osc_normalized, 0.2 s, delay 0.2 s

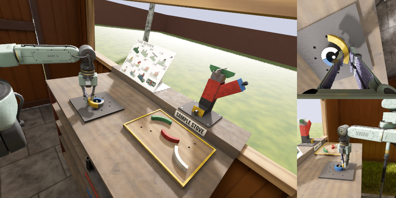R 637 176 57, -1 0 -100, -75 66 0, 14. Base. Camera 191 -364 494, 79 34 -50, 48 -86 17

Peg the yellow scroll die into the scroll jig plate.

[0.000, 0.005, -0.046, 0.000, 0.000, 0.000, 1.00, 0.000, 0.000, 0.000]
